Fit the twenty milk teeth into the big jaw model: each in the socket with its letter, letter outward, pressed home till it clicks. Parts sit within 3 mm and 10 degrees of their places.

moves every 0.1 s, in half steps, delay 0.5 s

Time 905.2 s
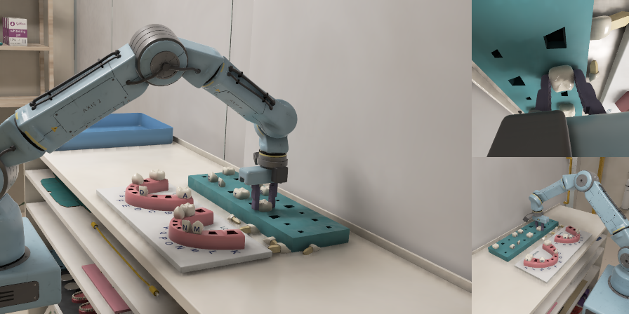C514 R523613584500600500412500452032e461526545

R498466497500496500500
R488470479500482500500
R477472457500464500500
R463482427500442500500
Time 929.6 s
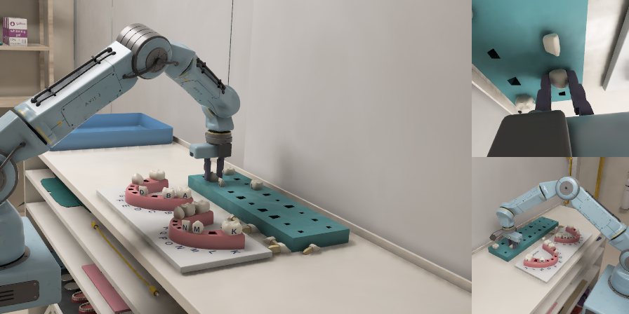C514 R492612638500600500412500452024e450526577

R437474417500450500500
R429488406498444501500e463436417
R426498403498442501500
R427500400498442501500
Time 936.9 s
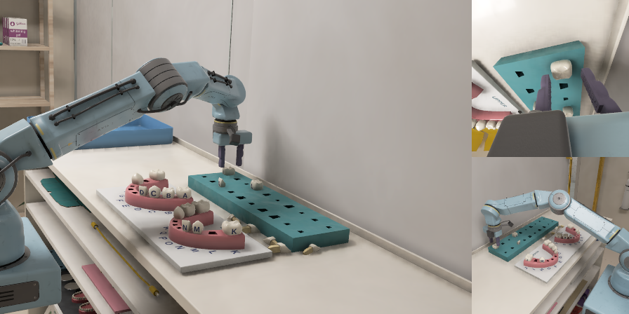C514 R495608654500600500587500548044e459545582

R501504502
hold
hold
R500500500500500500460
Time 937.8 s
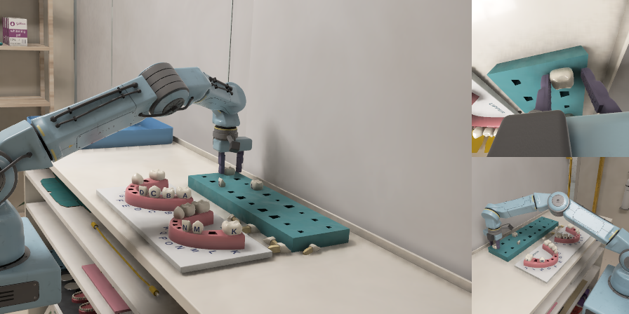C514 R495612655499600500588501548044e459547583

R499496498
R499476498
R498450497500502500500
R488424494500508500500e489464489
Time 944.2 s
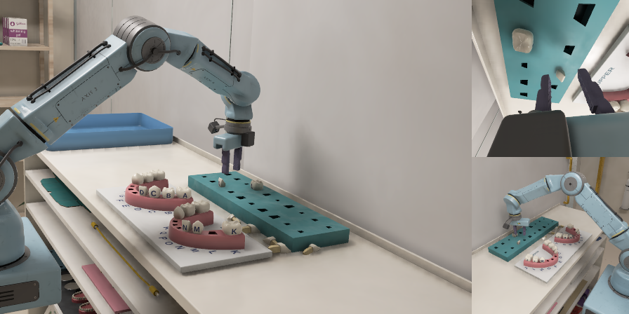C514 R509602625499600500431499428039e452526573

R504508499
hold
hold
hold
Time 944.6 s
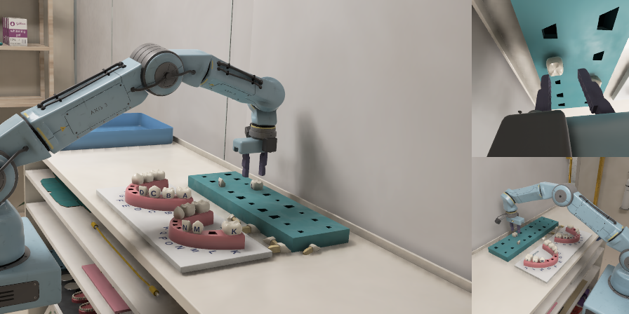C514 R520606626499600500413499451039e457537577

hold
R501516502
R500528503500498500500
R498528501
R497518500e509506495
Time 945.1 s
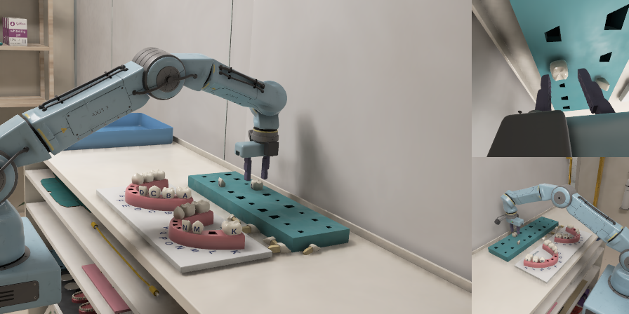C514 R521607626500600501412500452039e458538577

R499510498
hold
hold
R500500500500500500461
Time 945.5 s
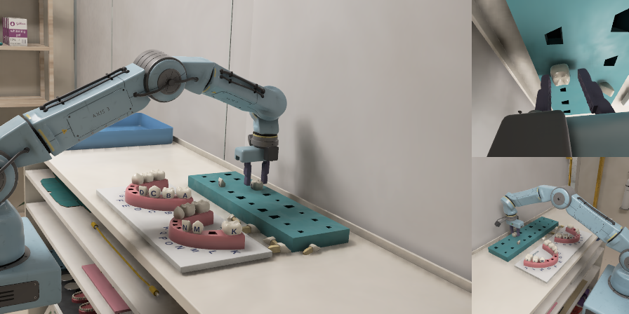C514 R521611626499600500413500452039e458539578

hold
hold
hold
hold
R500500500
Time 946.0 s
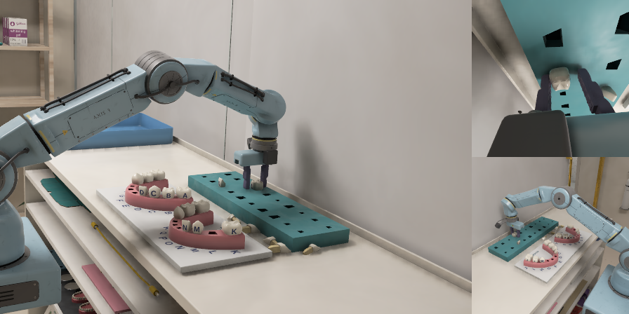C514 R521612626500600501413500451039e459540577

R500498500
R500480500
R500462500
R500460500
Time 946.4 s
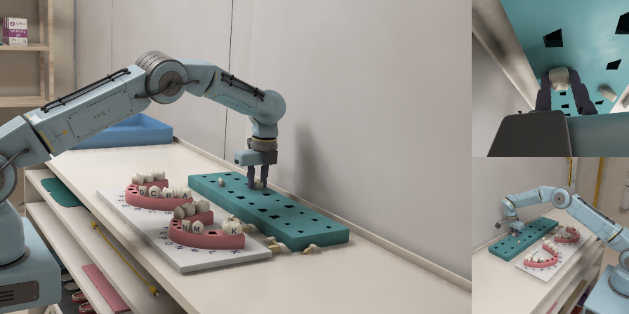C514 R520613626499600501413500451026e459540577

R499466496
R494464479498492501500
R485460455498482501500
R474470424500472500500
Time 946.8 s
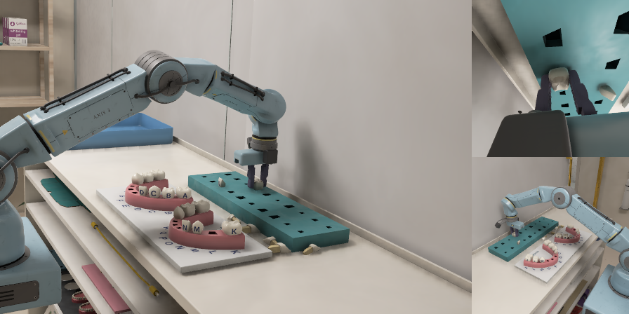C514 R520611626499600500413500451026e459539577

R467486399500464500500
R461496386500458500500
R461500386498456501500
R460500384498456501500
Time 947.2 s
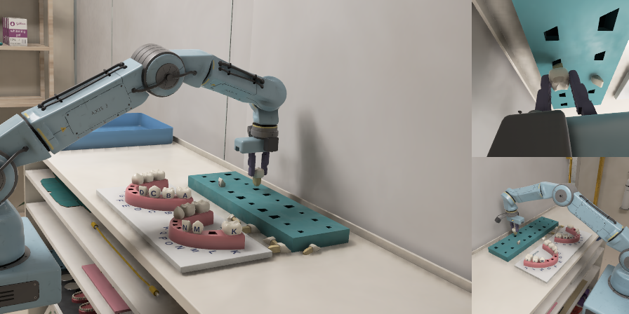C514 R520602623499600500415499448026e456532573

R462498383498456501500e471452414
R460498381500456500500
R460500381500456500500
R459500382498456501500
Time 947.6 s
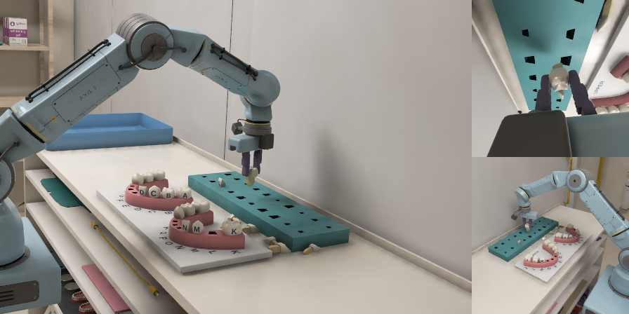C514 R512599601500600500433500426026e450515555

R460500381498456501500
R462500387498456501500
R465500393500460500500
R469504412500466500500
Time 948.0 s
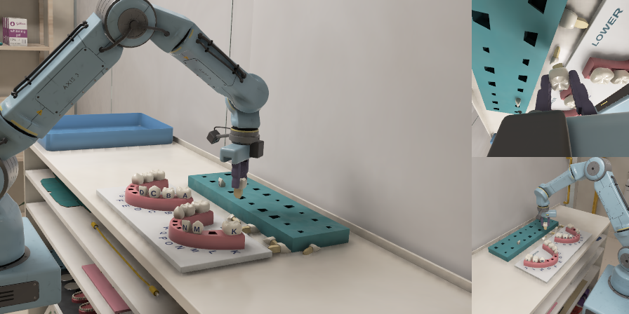C514 R505599579500600500457500410026e445507542

R477508429498474501500
R484512454498482501500
R490514475500490500500
R497510490
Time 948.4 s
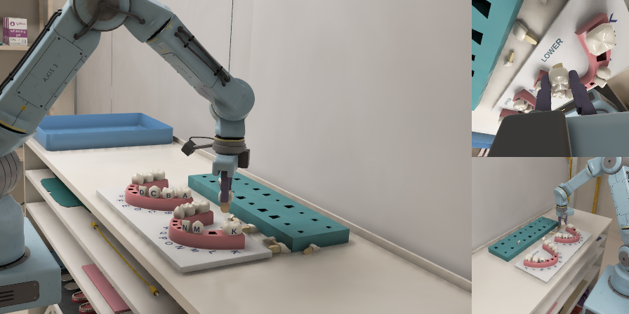C514 R497599553500600500489500401026e436500527

hold
hold
hold
hold
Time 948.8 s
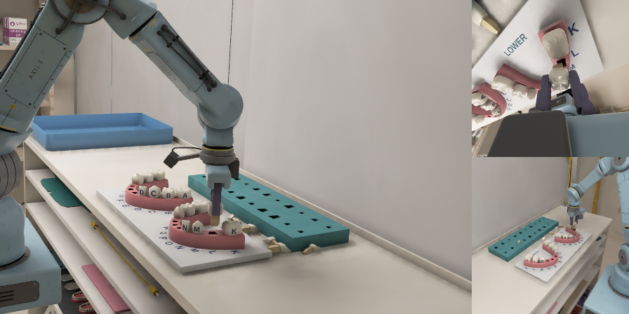C514 R491601537500600500510500401026e431498518

R500508500
R500516500
R500520500
R501518502
R501520502
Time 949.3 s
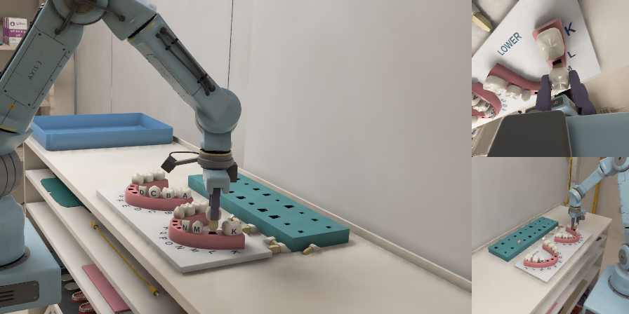C514 R491602536500600500511500401026e431498518

R500522500
R502522499500500500500
R500520500e514510492
R501518502
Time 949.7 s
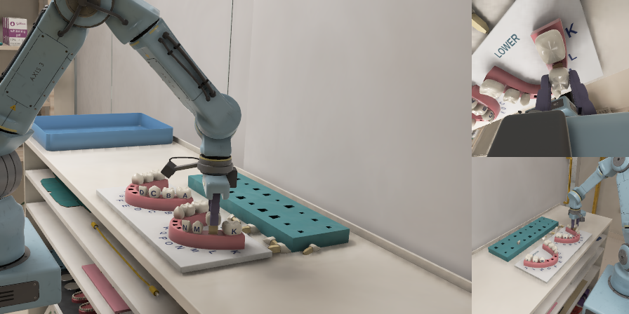C514 R491606537500600500511500401026e433500518

R501522502
R501522502
hold
R501514502
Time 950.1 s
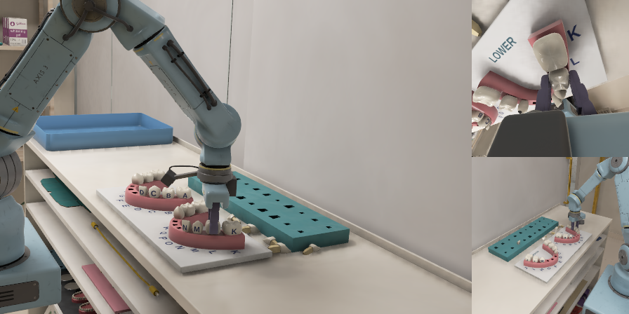C514 R491609536499600500511500401026e436501518

R501506502
R501500502
R503496500
R503494500
hold
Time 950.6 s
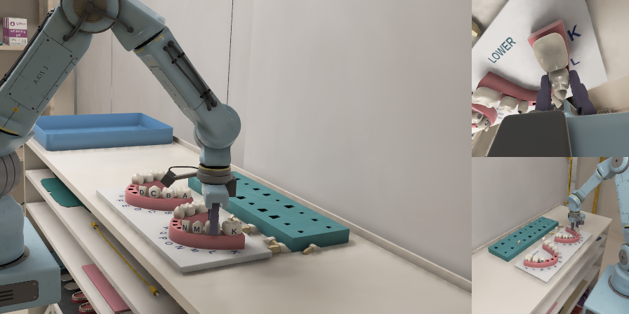C514 R491610536500600499511499401026e436502517

hold
R501494502500500500510
hold
hold
hold
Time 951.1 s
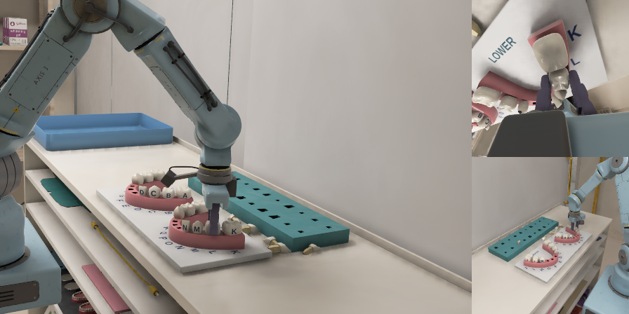C514 R491610536499600500511500401026e436502517

R500492500
R500474503
R507468502500498500500
R520478502498494501500
R545490503500484503500
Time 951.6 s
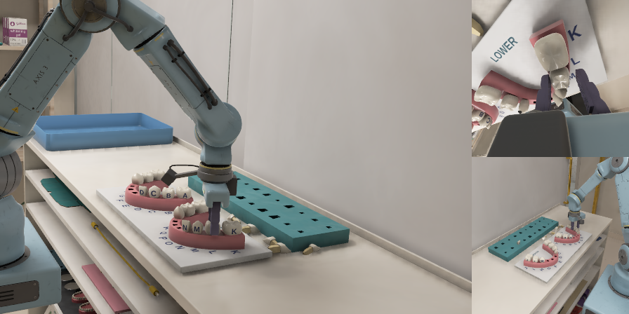C514 R491609537499600500511500401036e436501517

R576498506500474503500
R596506506498468504500
R606512509498464504500
R593522506498468504500
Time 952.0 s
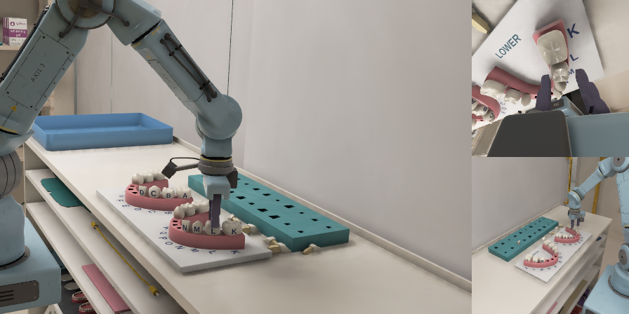C514 R492604537499600500512500401036e434500518

R569538504500476503500
R541544504501486502500
R516536500500494500500
R503522500
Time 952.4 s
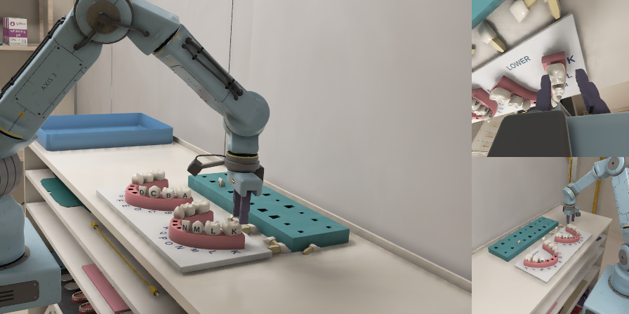C514 R506603538497600499528500404036e443507517

Re504506492
R500504500
R500500497
hold
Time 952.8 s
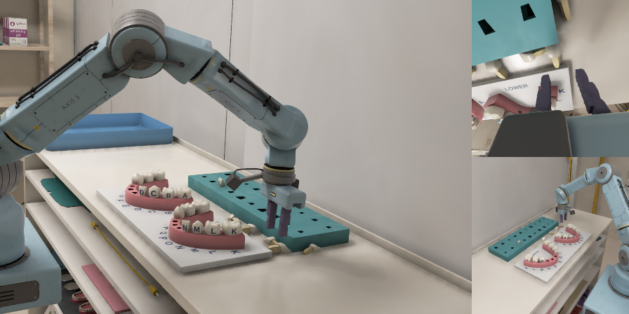C514 R522611539494600498546501411036e457521517

hold
hold
R500500500500500500486
hold
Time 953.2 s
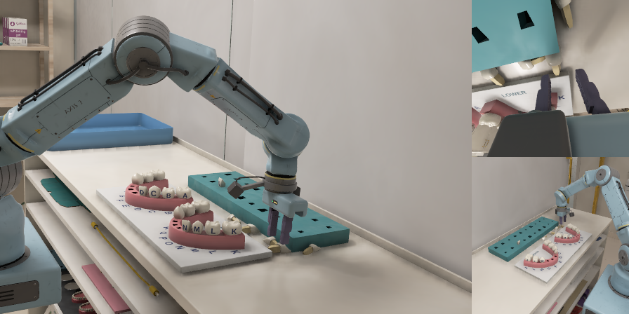C514 R522613539495600498546500411036e458522516

hold
hold
R501508502
R501522502500498500500
R500530500
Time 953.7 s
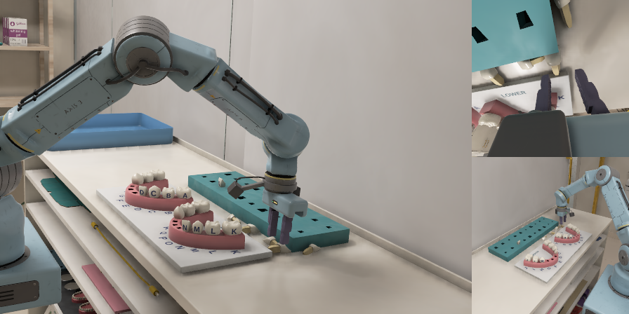C514 R522613539495600498546500411032e458522516

R499528498
R499522498
R499516498
R500512500
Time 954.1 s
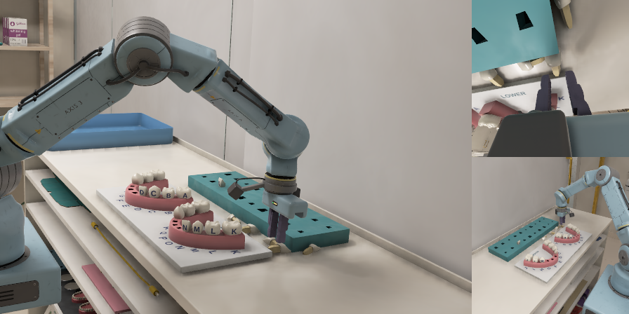C514 R522614539495600498546500411022e458522516

hold
hold
hold
R500500497500500500478
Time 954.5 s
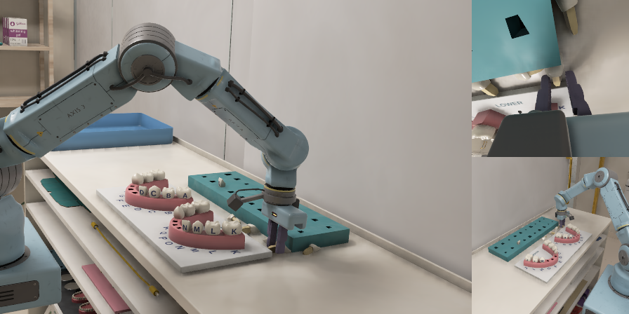C514 R522620539495600498547500412022e460525516

hold
R500500500
hold
hold
hold
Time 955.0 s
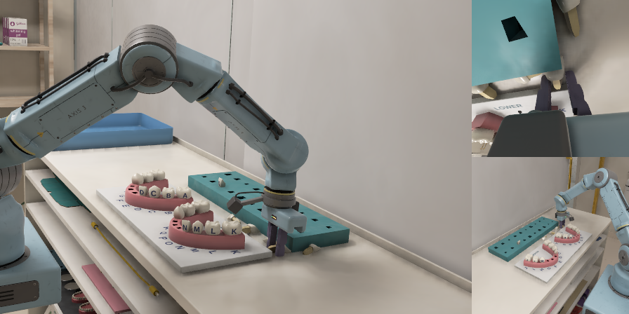C514 R522621539495600498547500412022e461525516

R500498500
R500488500
R500476500
R500464500
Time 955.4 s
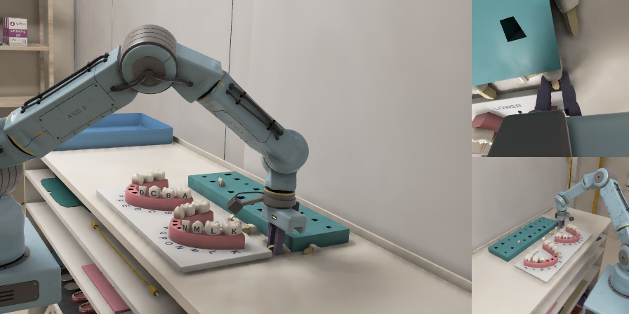C514 R522621539495600498547500412014e461525516

R500456500
R500458500
R500470500
R502484499
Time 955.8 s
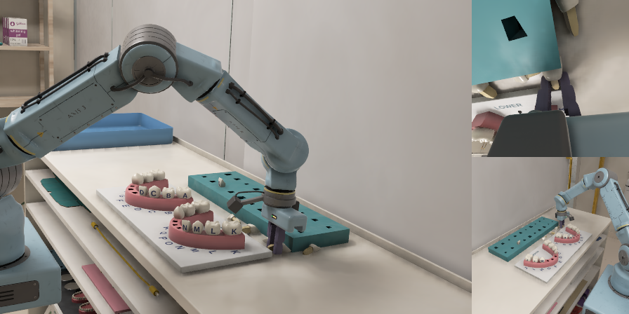C514 R522620539495600498547500412014e460525516

hold
hold
hold
hold
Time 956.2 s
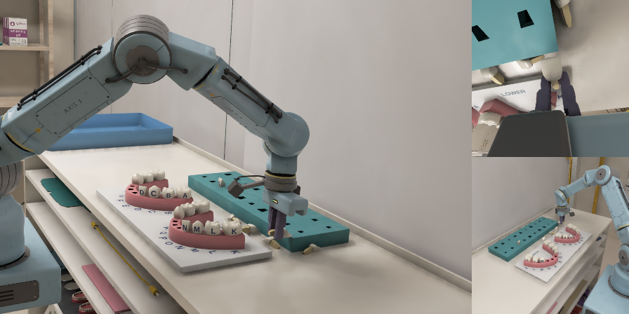C514 R522611539495600498547500412014e457520517

R506498518502500499500
R514494540
R525494567503498498500
R532498587506498495500
R536502594506498495500
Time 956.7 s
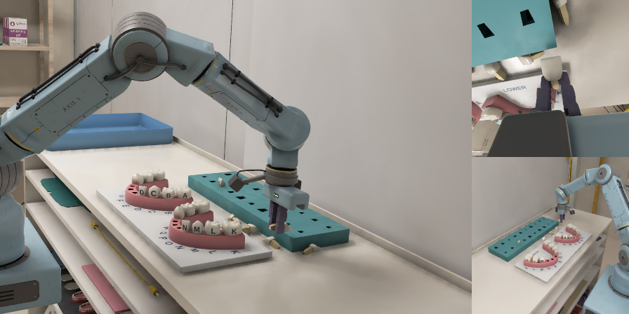C514 R522610539495600498547500412014e457520517

R533504591508498497500
R528510577508498497500
R523516558505500496500e520532525
R514520535
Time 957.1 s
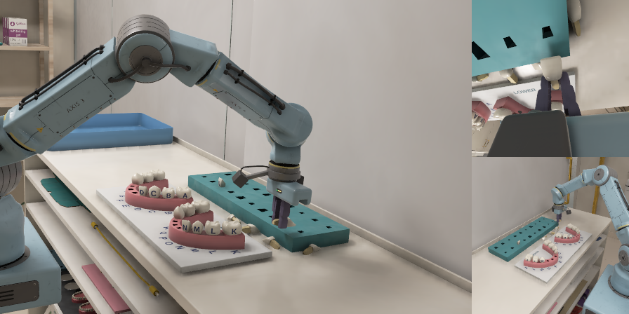C514 R525609547496600499547501412014e459522521

R507520515502500499500
R500512503
hold
R500502500
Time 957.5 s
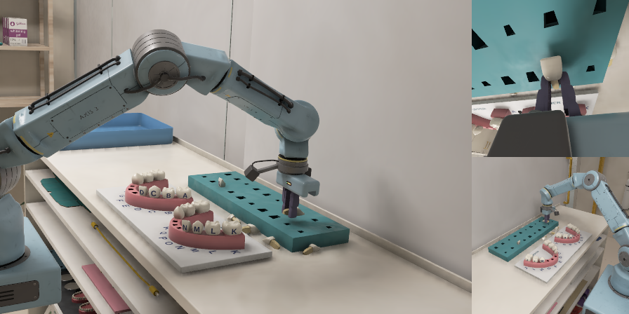C514 R533610567499600504549505413014e465530532

hold
R500502500500500500510
hold
hold
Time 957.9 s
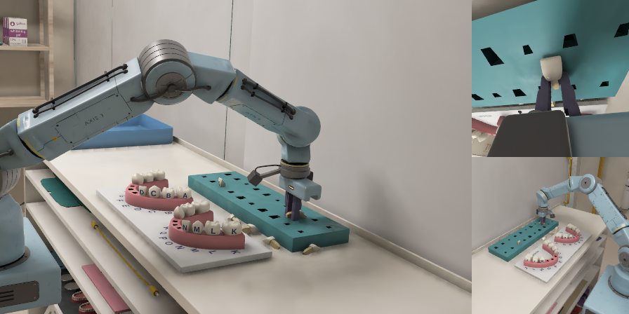C514 R534613571500600505549505413014e467532533

hold
R500500497
R499484498
R498468501500498500500
R497468502495490497500
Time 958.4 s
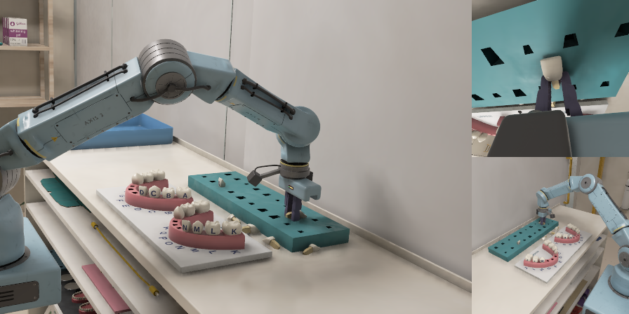C514 R534613571500600505549505413023e467532533

R495482504488478491500
R491492505477458487500
R489496506469442483500
R489498506462436484500
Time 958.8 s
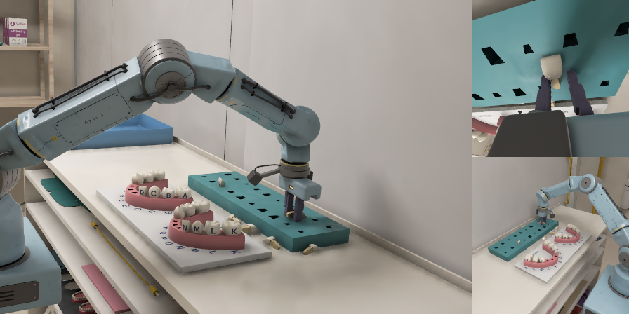C514 R534611571500600505549505413024e466531533

R489498506456434486500
R488498507454432490500
R488498507451436495500e482486545
R487496505448438498500
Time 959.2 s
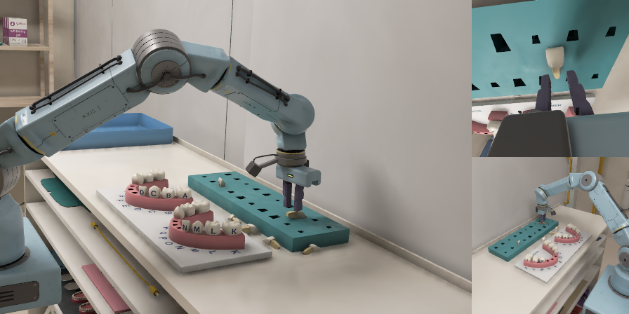C514 R532607572507600494567491427024e462526538

R488496507446440502500
R485494507442444507500
R488494507441448508500
R488496507440452511500
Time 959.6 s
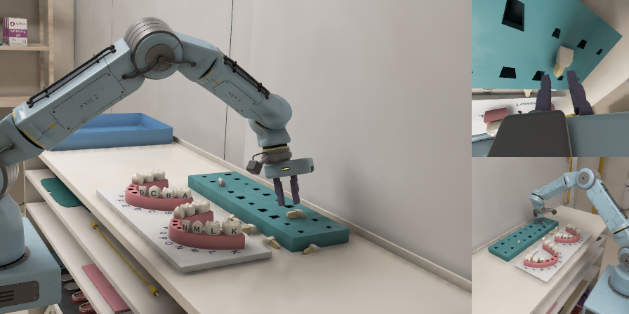C514 R530607573525592471591468475024e457521548

R488498504443458512500
R496500498453468511500
R504504492466480509500
R510510484481490505500
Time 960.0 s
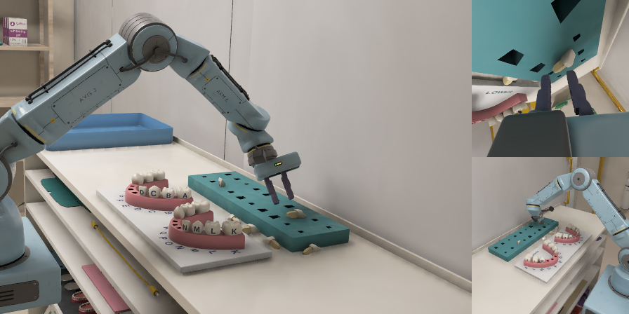C514 R527606574540577450591471529024e453520560

R512512483
R509508488
hold
hold
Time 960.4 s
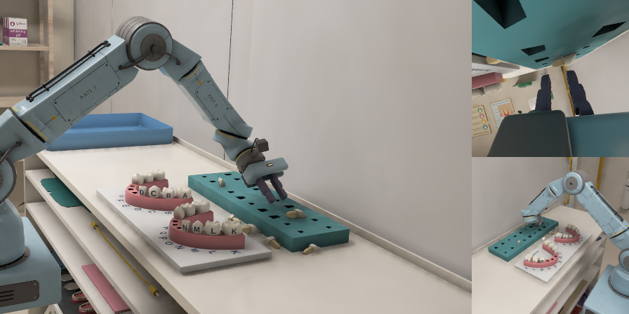C514 R525606574551559437580496560024e451523569

hold
hold
R500500500500500500533
hold
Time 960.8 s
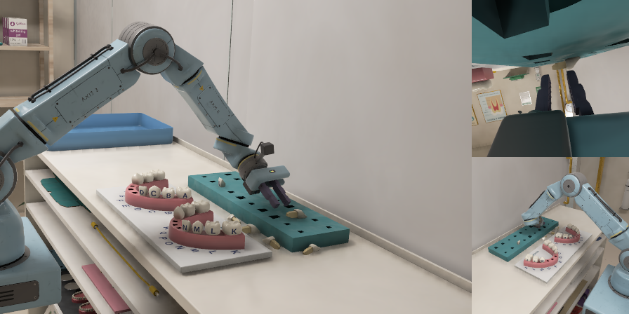C514 R527608571552556435578500563024e452524569

hold
hold
hold
hold
R505504493
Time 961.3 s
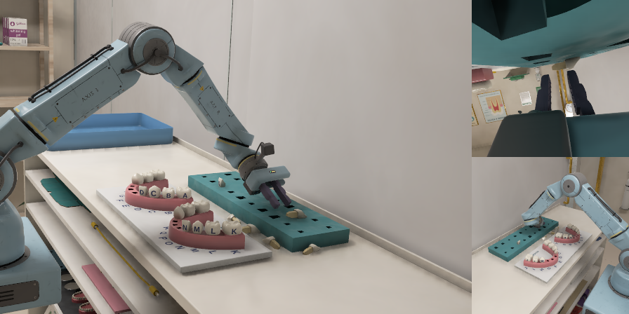C514 R527608571552556435578500562034e452524569

R512512483
R517516479502502499500
R516514482
R513512487e515510486
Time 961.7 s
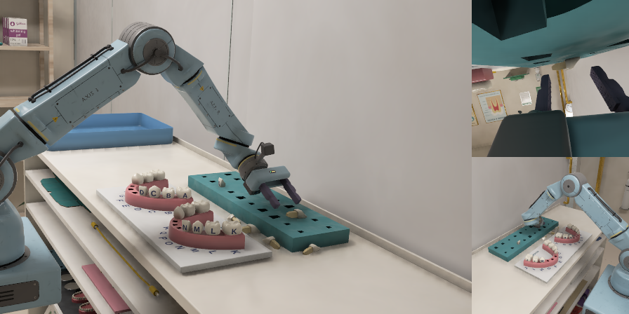C514 R528608571552556435578500562057e452524569

R511512489e513510487
R508508491
hold
hold
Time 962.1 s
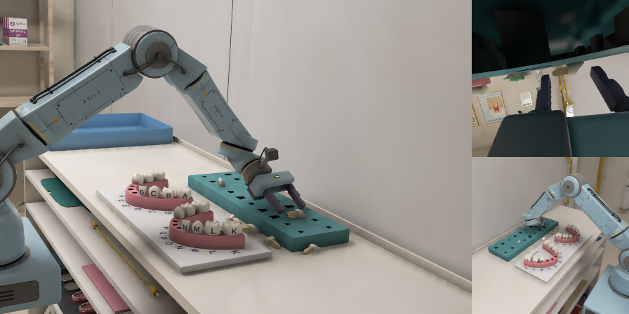C514 R531610568551556435579499562057e455526567

R500500500500500500460
R500500500500500500460
R500500500500500500460
R500500500500500500490
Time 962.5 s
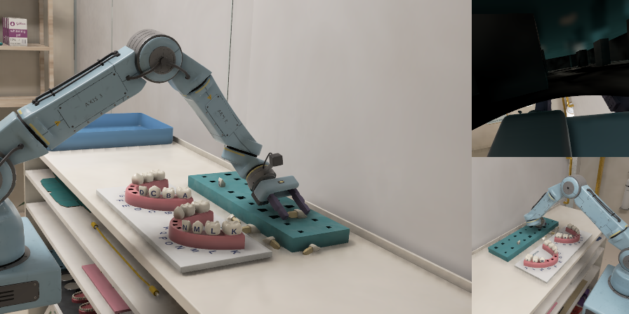C514 R532612566551556435579499562057e457528566

R500500500500500500490
R498500501500500500490
R498498501
R500488500
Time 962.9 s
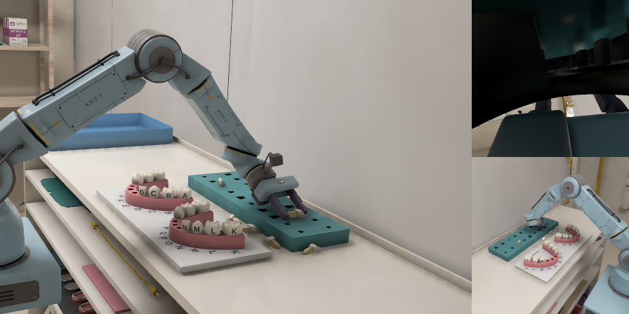C514 R532612566551556435579499562048e457528566

R500476500
R500470500
R500472500
R500484500
